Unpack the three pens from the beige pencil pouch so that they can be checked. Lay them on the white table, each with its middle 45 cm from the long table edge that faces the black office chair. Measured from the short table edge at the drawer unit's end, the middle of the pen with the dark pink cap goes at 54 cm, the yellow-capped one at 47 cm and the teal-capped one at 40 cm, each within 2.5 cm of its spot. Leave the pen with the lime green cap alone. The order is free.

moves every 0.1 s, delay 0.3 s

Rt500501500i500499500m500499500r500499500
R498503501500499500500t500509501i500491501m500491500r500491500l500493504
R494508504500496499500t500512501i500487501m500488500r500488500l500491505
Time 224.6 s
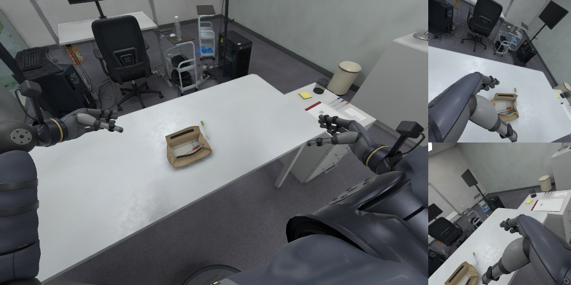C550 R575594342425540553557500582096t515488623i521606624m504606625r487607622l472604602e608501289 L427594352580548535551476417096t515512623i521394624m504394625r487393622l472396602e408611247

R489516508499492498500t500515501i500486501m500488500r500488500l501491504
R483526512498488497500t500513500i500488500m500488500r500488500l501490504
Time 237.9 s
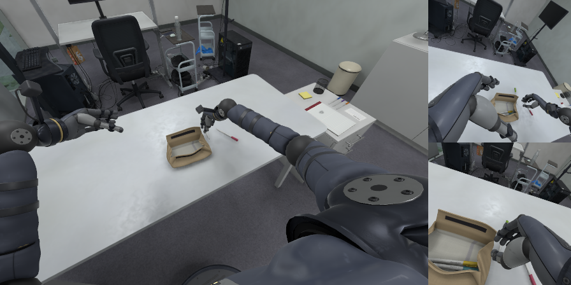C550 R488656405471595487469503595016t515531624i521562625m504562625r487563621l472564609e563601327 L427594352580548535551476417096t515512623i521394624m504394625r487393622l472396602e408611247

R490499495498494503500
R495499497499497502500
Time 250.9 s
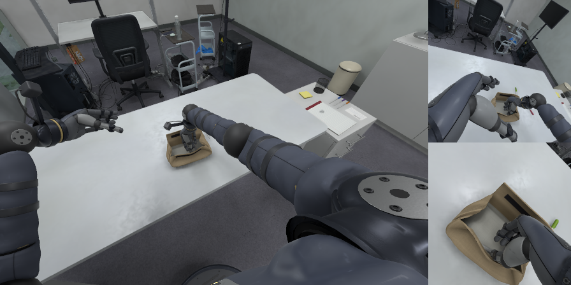C550 R471673388517590459452544576016t515531625i522563626m503562625r487563622l472565609e519590329 L427595352580548535551476417096t515512623i521394624m504394625r487393622l472396602e408610247

Re512519504 L500518500e499519500
Re509517504 L500517500e500518500
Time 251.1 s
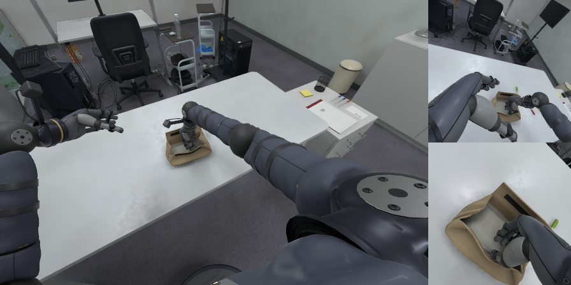C550 R471670388517590459452544576016t515531625i522563626m503562625r487563622l472565609e523591330 L427595352580548535551476417096t515512623i521394624m504394625r487393622l472396602e408610247

Re507514504 L500515499e500516501
R500500500e505511503 L500513499e500514500
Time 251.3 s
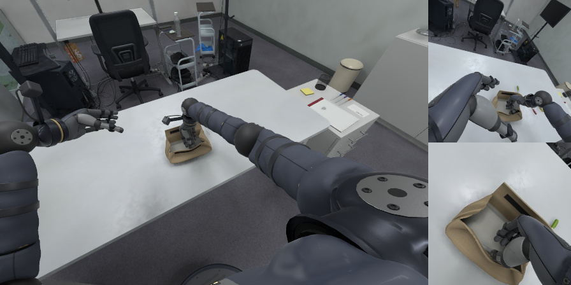C550 R471665388517590459452544576016t515531625i522563626m503562625r487563622l472565609e526591331 L428595352580548535551476417096t515512623i521394624m504394625r487393622l472396602e408610247

Re503508502 L500510500e500510500
R500500500 L500505500e500505500
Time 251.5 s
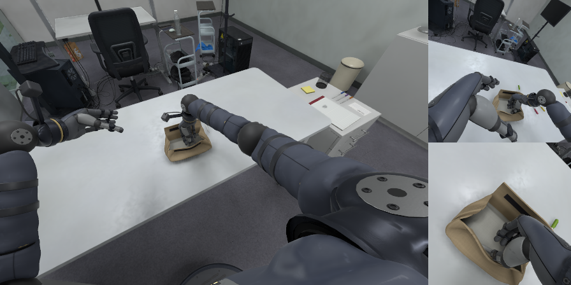C550 R471662388517590459452544576016t515531625i522563626m503562625r487563622l472565609e529592332 L427595352580548535551476417096t515512623i521394624m504394625r487393622l472396602e408610247

hold
hold
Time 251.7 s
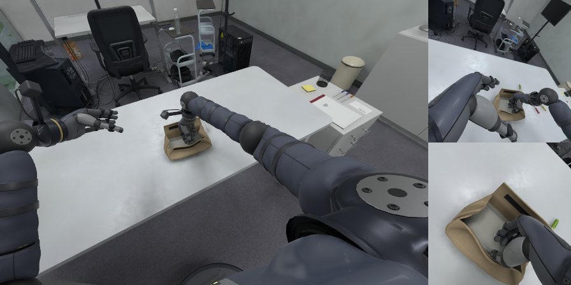C550 R471659388517590459452544576016t515531625i522563626m503562625r487563622l472565609e530591332 L427594352580548535551476417096t515512623i521394624m504394625r487393622l472396602e408610247

R500503499500500498500
R500507499500499497500
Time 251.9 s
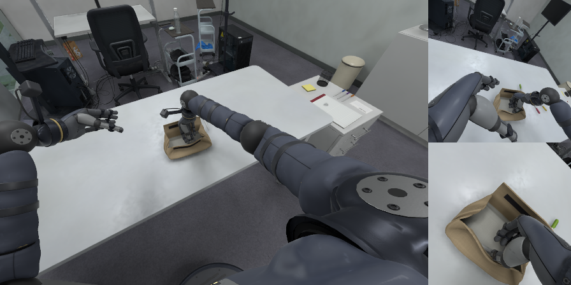C550 R471658388517590459452544576016t515531625i522563626m503562625r487563622l472565609e530592333 L427594352580548535551476417096t515512623i521394624m504394625r487393622l472396602e408611247

R500510498500499497500
R501511498502499498500t500497499i499503499m501503500r500503500l501503500
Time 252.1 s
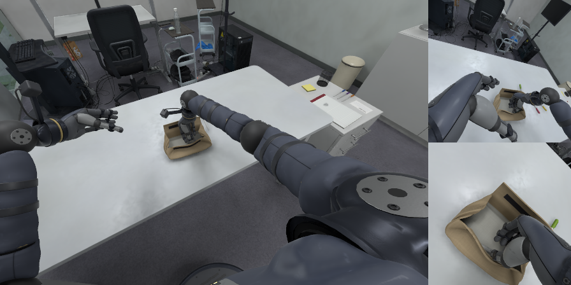C550 R471658388517590459452544576016t515531625i522563626m503562625r487563622l472565609e530592333 L427594352580548535551476417096t515512623i521394624m504394625r487393622l472396602e408611247

R502508497506499502500m501504500r500504500l501504500
R503505497511500506500t500497500i500503500
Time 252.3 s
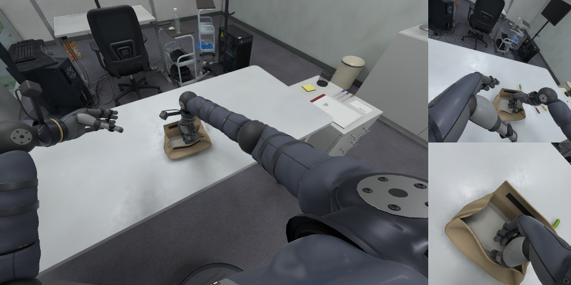C550 R472660388520589459453545576016t515531625i522563626m503562625r487563622l472565609e529591332 L427594352580548535551476417096t515512623i521394624m504394625r487393622l472396602e408611247

R504503496514500509500
R504503495515500510500
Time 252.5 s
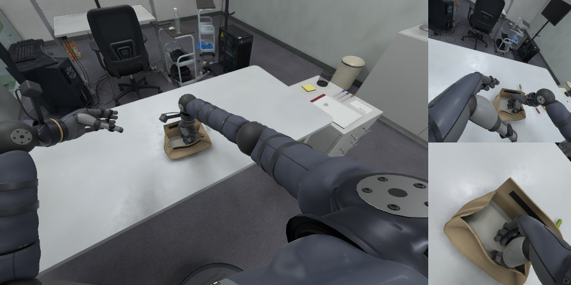C550 R472662387521590461452544576019t515530624i521564625m504564625r487564622l472567609e528592332 L427595352580548535551476417096t515512623i521394624m504394625r487393622l472396602e408611247

R504503495515500510500
R503503495514500509500
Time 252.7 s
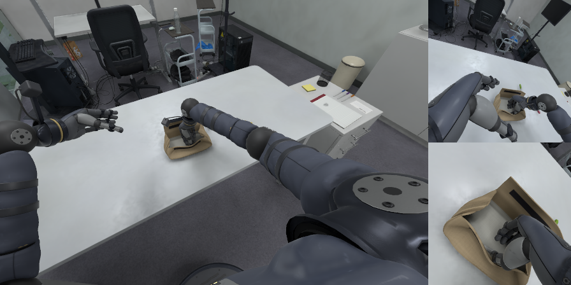C550 R472663387516594470450534580022t515528624i521565625m504565625r487566622l473569609e535596331 L427594352580548535551476417096t515512623i521394624m504394625r487393622l472396602e408611247

R502503496511500507500i500502501
R502502497507500505500i500502500
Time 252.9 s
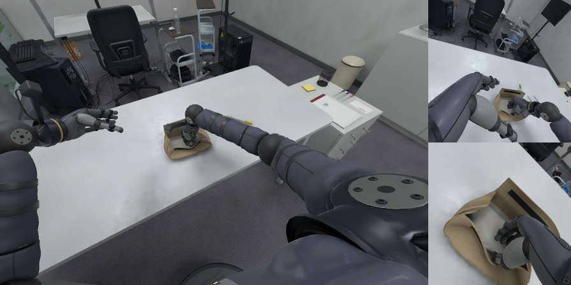C550 R472663386508598481448521583023t515528625i521565625m504566625r487567622l473569609e543601329 L427594352580548535551476417096t515512623i521394624m504394625r487393622l472396602e408611247

hold
hold
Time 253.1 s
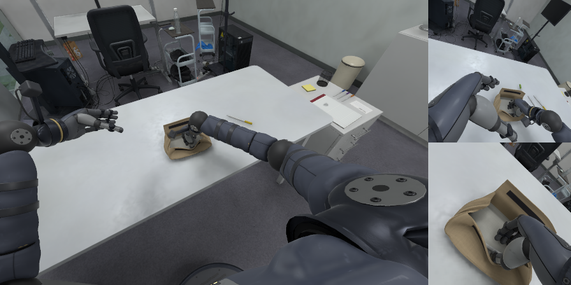C550 R473664386502600491447509584023t515528625i521566625m504566625r487567622l473569609e551604326 L427594352580548535551476417096t515512623i521394624m504394625r487393622l472396602e408611247

Ri500499500
hold
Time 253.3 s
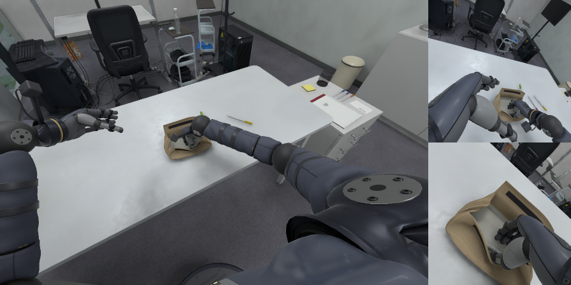C550 R473664385499600495447504585024t515528625i521567626m504566625r487567622l473569609e554606325 L427594352580548535551476417096t515512623i521394624m504394625r487393622l472396602e408611247

Rt499499499
R500501500t499505500i500496500m499497501r500495500l500496500
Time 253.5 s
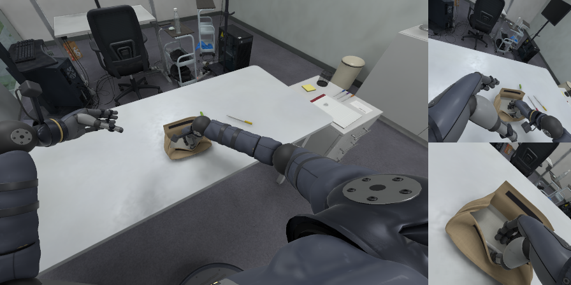C550 R473664385499600495447504585024t515528625i521567625m504566625r487567622l473569609e554606324 L427594352580548535551476417096t515512623i521394624m504394625r487393622l472396602e408611247

R499502501t500505500i500495500m500496501
R499503501i500495500m500496500r500494500l500496500
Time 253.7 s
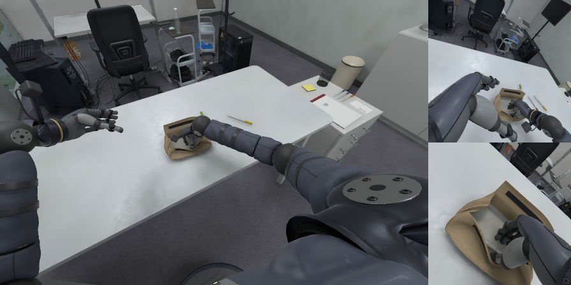C550 R473664385499600495447504585023t515528625i521566625m504566625r487567622l473569609e554606324 L427594352580548535551476417096t515512623i521394624m504394625r487393622l472396602e408611247

R500503501t500505500i500495500m500495500r500494500l500496500
R500503501t500504500i500495500m500495500r500494500l500496500
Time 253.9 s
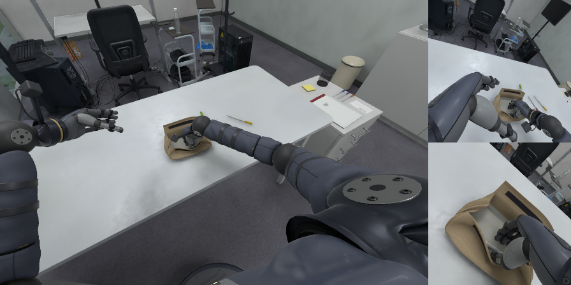C550 R473664385499600495447504585022t515529624i521565625m504565625r487566622l473568609e554606324 L427594352580548535551476417096t515512623i521394624m504394625r487393622l472396602e408611247

R500503501t500504500i500495500r500494500l500496500
Ri500495500m500495500r500494500l500496500
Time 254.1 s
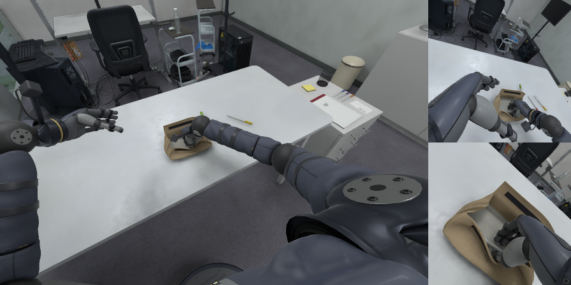C550 R472664386499600495447503585014t515533624i521561625m504561625r487561622l473564609e554606325 L427594352580548535551476417096t515512623i521394624m504394625r487393622l472396602e408611247

R500503500t500500499i500500499m500495500r500494500l500496500
Ri500501499m500495500r500494500l500496500
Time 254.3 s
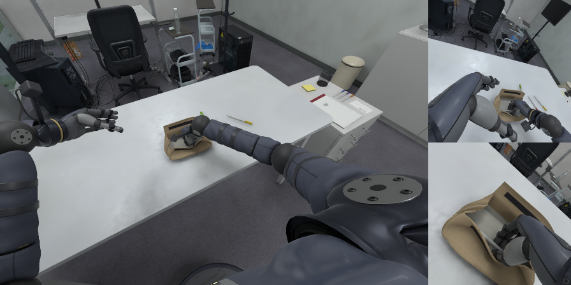C550 R472664386499600495447503585008t515535625i521558626m504558625r487557622l473562609e553606325 L427594352580548535551476417096t515512623i521394624m504394625r487393622l472396602e408611247

R500503501t500503499i500498499m500500499r501497500l500494500
Rt501508498i500495499m500500499l500494500
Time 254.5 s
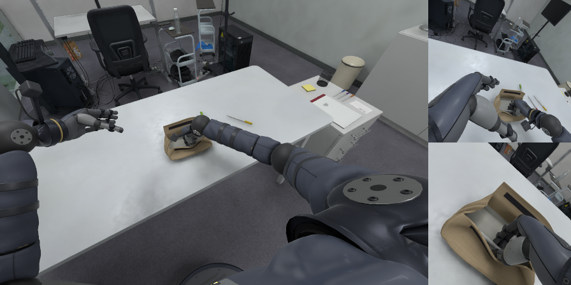C550 R472664387499600495447503585006t515535625i521557626m504555625r487553622l473559609e553606325 L427594352580548535551476417096t515512623i521394624m504394625r487393622l472396602e408611247

R500502501m500501500
Rt501508498r500500499
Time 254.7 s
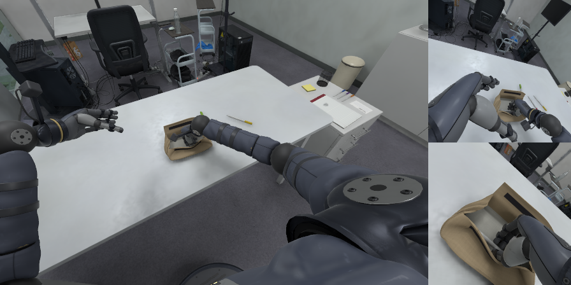C550 R472664387499600495447503585007t515533624i521557625m504553625r487549622l472557609e553606325 L427594352580548535551476417096t515512623i521394624m504394625r487393622l472396602e408611247

R500502501
R499502501
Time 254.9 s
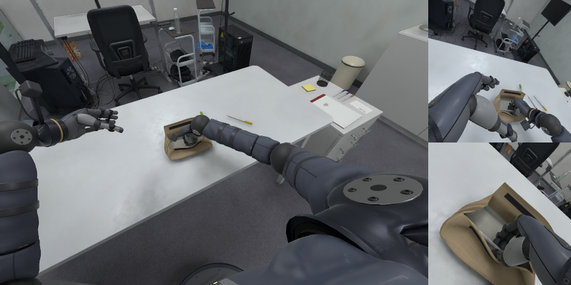C550 R472664387499600495447503585005t515534624i521556625m504554624r488549622l472552609e553605325 L427594352580548535551476417096t515512623i521394624m504394625r487393622l472396602e408611247

R499501501501500499500
R499499500501500498500
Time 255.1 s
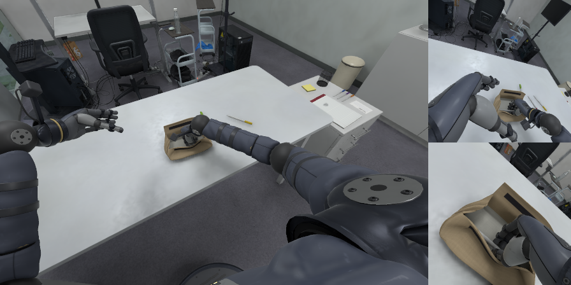C550 R472664387499600495447504585005t515535624i521555625m504554625r488550622l472551609e552605325 L427594352580548535551476417096t515512623i521394624m504394625r487393622l472396602e408611247

R496495501502501497500
R491492502504502495500
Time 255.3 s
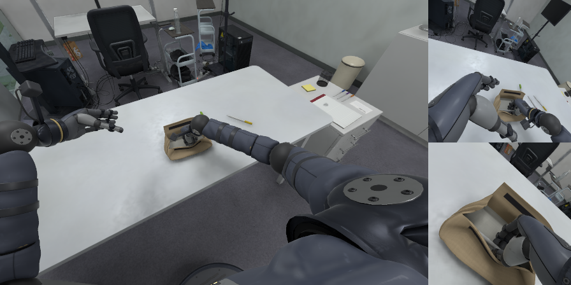C550 R472664387499600495447504585005t515535624i521555625m504554625r488550622l472551609e552605325 L427594352580548535551476417096t515512623i521394624m504394625r487393622l472396602e408611247

R487491503505502493500e483494506
R485492503506502492500
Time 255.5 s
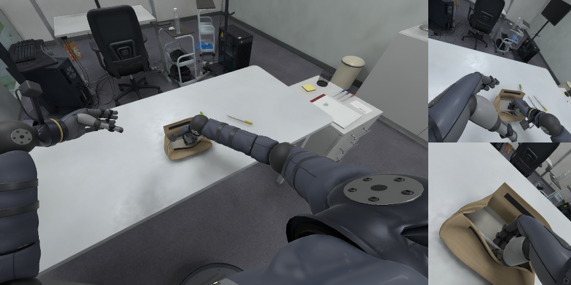C550 R472664387501600496447504585005t515535624i522556625m504554625r488550622l472551609e552605325 L427594352580548535551476417096t515512623i521394624m504394625r487393622l472396602e408611247

R486490502507503491500
R490488500508504491500
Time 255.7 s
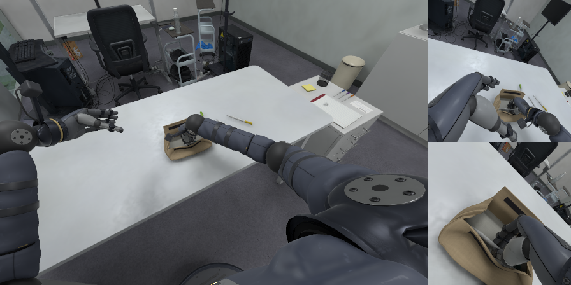C550 R470663388504600499448503585005t515535624i522556625m504554625r488550622l472551609e549605325 L427594352580548535551476417096t515512623i521394624m504394625r487393622l472396602e408611247

R500483500508505494500
R509477500507505500500
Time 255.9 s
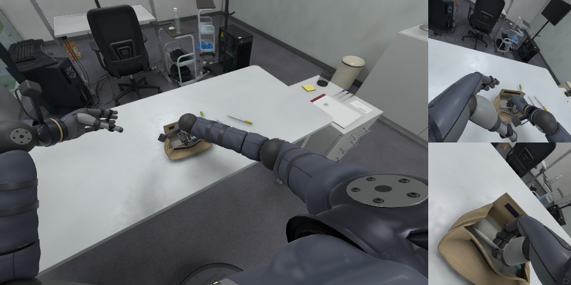C550 R466660389511599504450502587005t515535624i522556625m504554625r488550622l472551609e545603327 L427594352580548535551476417096t515512623i521394624m504394625r487393622l472396602e408611247

R519474502506506506500
R523473504504506511500
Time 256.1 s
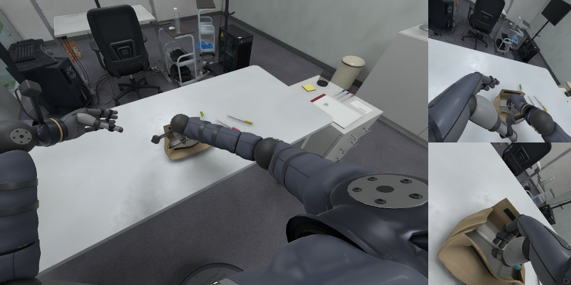C550 R465658389517598508452501588005t515535624i522556625m504554625r488550622l472551609e541603327 L427594352580548535551476417096t515512623i521394624m504394625r487393622l472396602e408611247

R519478504503504510500
R512486503502502507500
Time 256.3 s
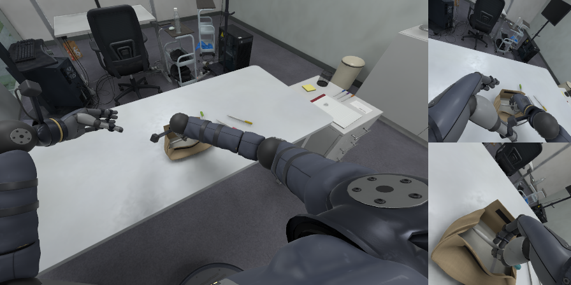C550 R468652389517598514457495590005t515535624i522556625m504554625r488550622l472551609e543602327 L427594352580548535551476417096t515512623i521394624m504394625r487393622l472396602e408611247

R505494501
R501498500500501501500
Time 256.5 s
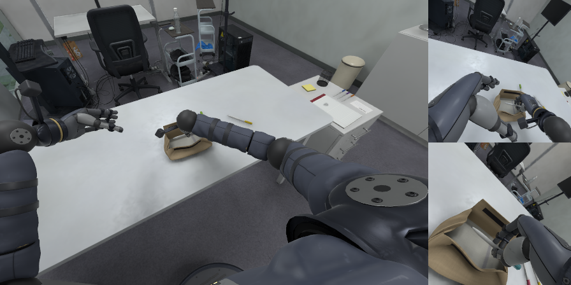C550 R471647390511598516461490591005t515535624i522556625m504554625r488550622l472551609e550603327 L427594352580548535551476417096t515512623i521394624m504394625r487393622l472396602e408611247

hold
hold
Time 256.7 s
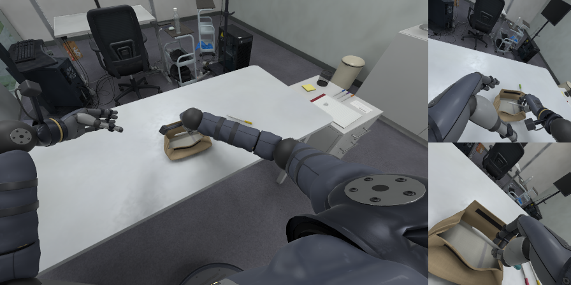C550 R474644391505598517463486592005t515535624i522556625m504554625r488550622l472551609e555603327 L427594352580548535551476417096t515512623i521394624m504394625r487393622l472396602e408611247

R505500503501500502500
R510500506503501505500
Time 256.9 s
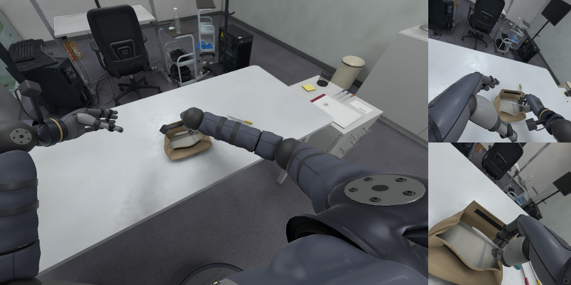C550 R474644391505598517464486592005t515535624i522556625m504554625r488550622l472551609e556603327 L427594352580548535551476417096t515512623i521394624m504394625r487393622l472396602e408611247

R518500510505502509500
R525501513508503513500e532502490
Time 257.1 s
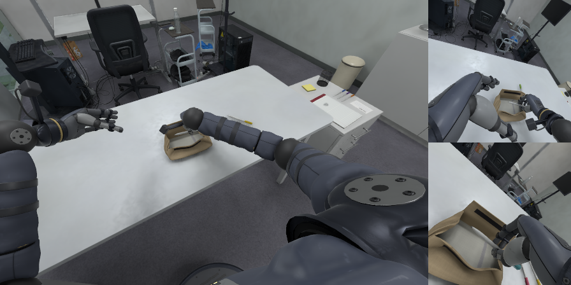C550 R474644391504598517464485592005t515535624i522556625m504554625r488550622l472551609e555603327 L427594352580548535551476417096t515512623i521394624m504394625r487393622l472396602e408611247

R530501516509503515500
R532501516510503516500
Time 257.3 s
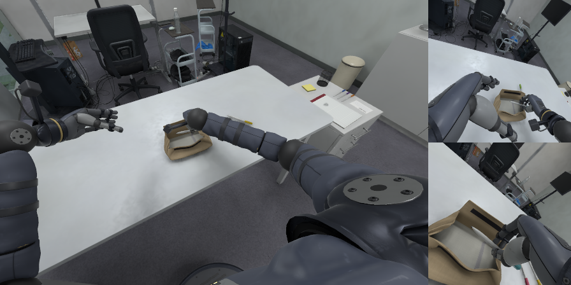C550 R477644392500598520466481592005t515535624i522556625m504554625r488550622l472551609e558603326 L427594352580548535551476417096t515512623i521394624m504394625r487393622l472396602e408611247

R531501517510504516500
R531502518509505514500
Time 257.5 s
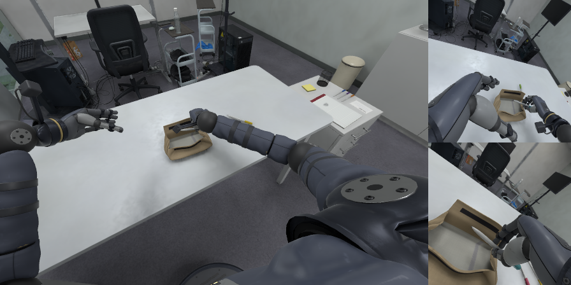C550 R483644396490596526470472591005t515535624i522556625m504554625r488550622l472551609e565604324 L427594352580548535551476417096t515512623i521394624m504394625r487393622l472396602e408611247

R534503520506507511500
R538505523503509507500
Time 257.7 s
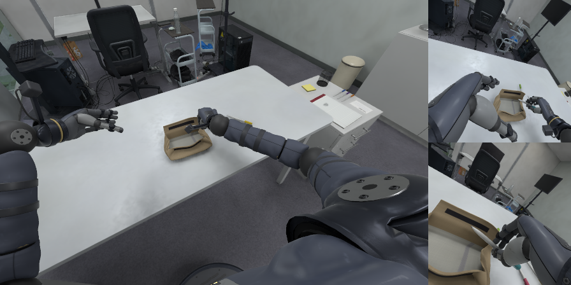C550 R489644400480592534476462589005t515535624i522556625m504554625r488550622l472551609e572605320 L427594352580548535551476417096t515512623i521394624m504394625r487393622l472396602e408611247

R541507527499511501500e507497500
R543509529496513497500e503492508
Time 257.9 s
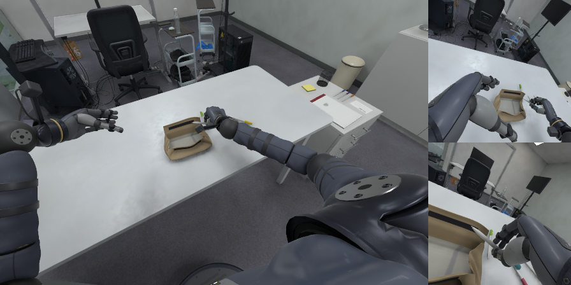C550 R495644404472587540484455588005t515535624i522556625m504554625r488550622l472551609e577607316 L427595352580548535551476417096t515512623i521394624m504394625r487393622l472396602e408611247

R545508531495515496500e499491510
R545509531495515496500e495492511
